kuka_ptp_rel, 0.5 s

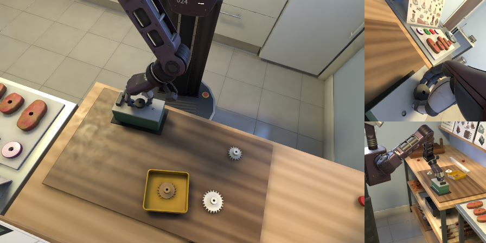R joints 122 6 -144 104 -75 74 -19, 462 -120 99, 0 0 -100, 10 -100 0, 32, tips 14 16 104, 20 61 105, 5 61 105, -9 36 47, -18 35 43. Torso joints 612. Base. Camera 818 -13 665, -48 4 -88, -8 99 9

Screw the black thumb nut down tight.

PTP_REL {A1 -0.91, A2 19.66, A3 4.21, A4 19.64, A5 -43.09, A6 -7.32, A7 -29.20}
GRIP(38.1)
SET_thumb({thumb_x -1.0, thumb_y -0.3, thumb_z 0.1})
SET_index({index_x 0.0, index_y 1.2, index_z 0.0})
SET_ring({ring_x 0.1, ring_y -1.4, ring_z 5.2})
SET_little({little_x 0.0, little_y -0.4, little_z 3.9})
